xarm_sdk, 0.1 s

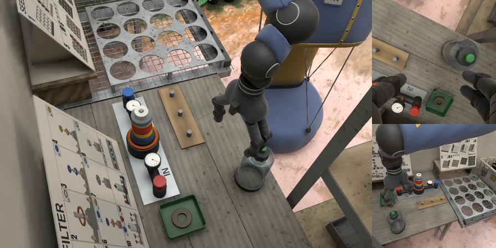R 758 -524 218, -1 0 -100, 80 61 -1, 100, tips 0 -62 177, 15 60 178, -15 61 178. Base. Camera 1248 -737 981, -56 9 -82, 7 100 7
arm.set_servo_cartesian([757.9, -523.8, 217.7, -179.6, -0.1, 127.3])
arm.set_gripper_position(558)
arm.move_thumb(0.0, -61.8, 176.9)
arm.move_index(15.2, 60.4, 178.1)
arm.move_middle(-15.2, 60.8, 178.0)
base.move(0.0, 0.0, 0.0)

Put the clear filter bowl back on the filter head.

arm.set_servo_cartesian([776.6, -475.6, 219.0, -180.1, -0.4, 134.3])
arm.set_gripper_position(561)
arm.move_thumb(0.0, -62.1, 176.9)
arm.move_index(15.2, 60.0, 177.8)
arm.move_middle(-15.2, 60.3, 178.7)
